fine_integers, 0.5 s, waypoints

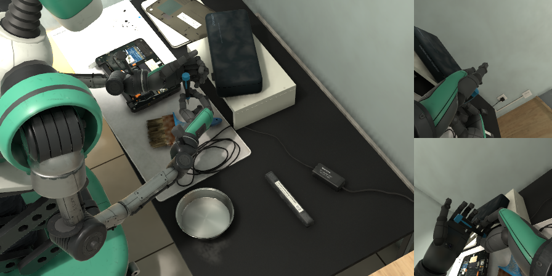R 528 42 163, 8 100 -1, 100 -8 1, 8, tips 15 34 124, 24 57 126, 7 57 125, -10 43 56, -22 42 51. L 545 7 235, 43 -90 2, -90 -43 -3, 0, tips 65 -96 80, 23 -81 105, 5 -84 112, -13 -78 106, -32 -69 91. Camera 126 -988 1412, 24 56 -79, 88 -47 -6
52833,4174,16325,-12674,-11846,-12756,760,1512,3435,12381,2362,5673,12607,653,5717,12490,-991,4306,5564,-2180,4164,5101,54521,711,23483,15000,-9781,15571,0,6453,-9553,7957,2318,-8060,10461,497,-8386,11151,-1328,-7844,10568,-3198,-6895,9135

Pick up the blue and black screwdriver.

52833,4172,16323,-12672,-11845,-12755,0,1749,4733,11977,2238,4948,12333,607,5240,12276,-1011,4249,5596,-2132,4121,5143,54578,-1482,23444,15029,-9795,15559,0,6438,-9575,7963,2316,-8066,10455,500,-8370,11147,-1330,-7828,10564,-3200,-6882,9131
